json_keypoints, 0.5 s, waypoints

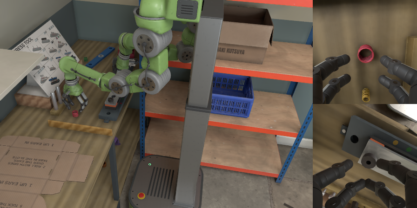R 343 -157 117, 29 -9 -95, -42 88 -21, 36, tips 19 -26 146, 18 26 146, -18 6 146, -18 -5 146. L 507 62 47, -1 0 -100, 100 -10 -1, 47, tips 18 32 147, 18 -32 147, -18 -32 147, -18 32 146. Base. Camera -97 1131 985, 13 -78 -62, -98 -19 3
{"right": {"points": [308.0, -146.2, 231.5, 354.5, -181.2, 122.9, 330.9, -131.8, 111.3], "thumb": [18.6, -25.9, 146.5], "index": [18.4, 26.1, 146.1], "middle": [-18.4, 5.6, 145.8], "ring": [-18.4, -5.2, 145.9]}, "left": {"points": [507.6, 61.9, 166.8, 540.4, 59.1, 46.6, 473.3, 65.6, 47.1], "thumb": [18.4, 31.5, 146.7], "index": [18.4, -31.8, 146.8], "middle": [-18.4, -31.7, 147.1], "ring": [-18.4, 31.9, 146.5]}, "base": [0.0, 0.0, 0.000]}

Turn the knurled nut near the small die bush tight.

{"right": {"points": [316.4, -143.9, 234.5, 361.4, -162.6, 121.3, 312.8, -136.7, 111.5], "index": [18.4, 26.4, 146.2], "middle": [-18.4, -9.6, 138.2], "ring": [-18.4, 9.9, 138.3]}, "left": {"thumb": [18.4, 31.4, 146.7], "index": [18.4, -31.9, 146.8], "middle": [-18.4, -31.8, 147.0], "ring": [-18.4, 32.3, 146.5]}, "base": [-0.1, 0.0, 0.000]}
